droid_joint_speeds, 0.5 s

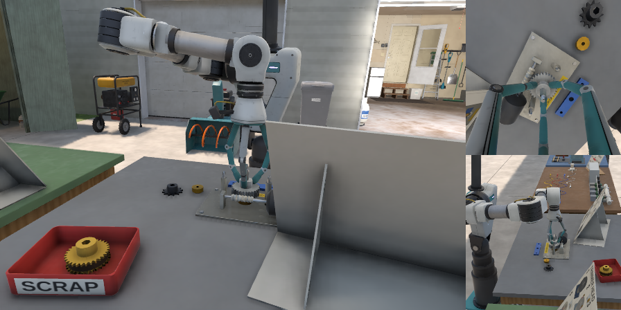R joints 110 18 -97 122 98 -81 -86, 451 72 64, 0 0 -100, -99 -16 0, 28, tips 0 -21 199, 17 10 199, -18 10 199. Torso joints 246. Base. Camera 1068 274 340, -89 -34 -31, -37 93 3

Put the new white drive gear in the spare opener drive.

[0.00, 0.00, 0.00, 0.00, 0.00, 0.00, 0.00, 0.80, 0.000, -0.012, 0.002, 0.016, 0.010, 0.003, -0.013, 0.008, 0.003, 0.000, 0.000, 0.000, 0.000]
